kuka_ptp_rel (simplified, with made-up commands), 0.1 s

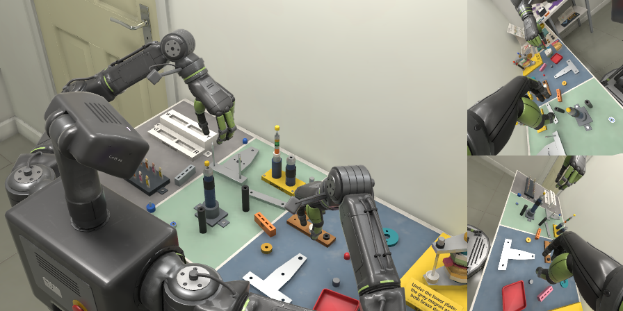R joints 83 74 -59 121 110 -75 -14, 374 -231 1005, 0 0 -100, 46 89 0, 15, tips 15 25 125, 15 68 126, 6 43 74, -10 40 66, -21 39 60. L joints 89 36 -59 92 110 -89 -29, 451 91 1056, 0 0 -100, -1 100 0, 32, tips 15 -23 124, 24 -70 125, 6 -71 125, -10 -40 66, -21 -39 60. Torso joints 336. Base. Camera -405 -712 1926, 59 51 -62, 63 -77 -3

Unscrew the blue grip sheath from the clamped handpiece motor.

R: GRIP(15.8)
L: PTP_REL {A1 -0.48, A2 -0.63, A3 0.39, A4 -1.01, A5 1.29, A6 -1.74, A7 -3.69}
L: GRIP(32.7)
